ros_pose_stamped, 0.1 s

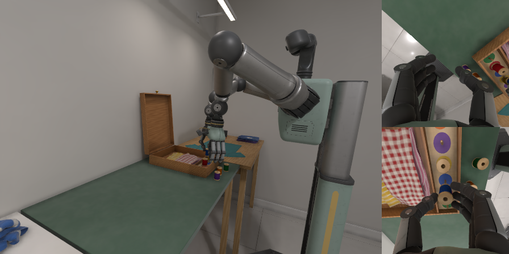R 496 20 129, 0 0 -100, -100 -2 0, 27, tips 0 -23 146, 23 19 146, 0 22 147, -23 19 147. L 382 240 162, 4 3 -100, 67 -74 0, 40, tips 0 29 145, 23 -27 146, 0 -28 146, -23 -28 147. Base. Camera 101 1031 437, 45 -88 -16, -88 -46 5
right_pose: {position: {x: 0.4959, y: 0.0200, z: 0.1290}, orientation: {x: -0.714, y: 0.700, z: 0.000, w: 0.001}}
right_gripper: {position: 0.0270}
right_thumb: {thumb_x: 0.0000, thumb_y: -0.0230, thumb_z: 0.1455}
right_index: {index_x: 0.0230, index_y: 0.0186, index_z: 0.1460}
right_middle: {middle_x: 0.0000, middle_y: 0.0217, middle_z: 0.1473}
right_ring: {ring_x: -0.0230, ring_y: 0.0190, ring_z: 0.1465}
left_pose: {position: {x: 0.3823, y: 0.2395, z: 0.1616}, orientation: {x: -0.932, y: -0.361, z: -0.022, w: 0.007}}
left_gripper: {position: 0.0397}
left_thumb: {thumb_x: 0.0000, thumb_y: 0.0295, thumb_z: 0.1455}
left_index: {index_x: 0.0230, index_y: -0.0274, index_z: 0.1464}
left_middle: {middle_x: 0.0000, middle_y: -0.0279, middle_z: 0.1462}
left_ring: {ring_x: -0.0230, ring_y: -0.0279, ring_z: 0.1465}
base: {forward: 0.0000, left: 0.0000, turn_left: 0.000}

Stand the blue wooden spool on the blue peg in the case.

right_pose: {position: {x: 0.4961, y: 0.0180, z: 0.1262}, orientation: {x: -0.714, y: 0.700, z: 0.000, w: 0.001}}
right_gripper: {position: 0.0118}
right_thumb: {thumb_x: 0.0000, thumb_y: -0.0214, thumb_z: 0.1452}
right_index: {index_x: 0.0230, index_y: 0.0182, index_z: 0.1461}
right_middle: {middle_x: 0.0000, middle_y: 0.0189, middle_z: 0.1464}
right_ring: {ring_x: -0.0230, ring_y: 0.0184, ring_z: 0.1466}
left_gripper: {position: 0.0400}
left_thumb: {thumb_x: 0.0000, thumb_y: 0.0300, thumb_z: 0.1454}
left_index: {index_x: 0.0230, index_y: -0.0267, index_z: 0.1464}
left_middle: {middle_x: 0.0000, middle_y: -0.0272, middle_z: 0.1461}
left_ring: {ring_x: -0.0230, ring_y: -0.0272, ring_z: 0.1464}
base: {forward: 0.0002, left: 0.0001, turn_left: 0.000}
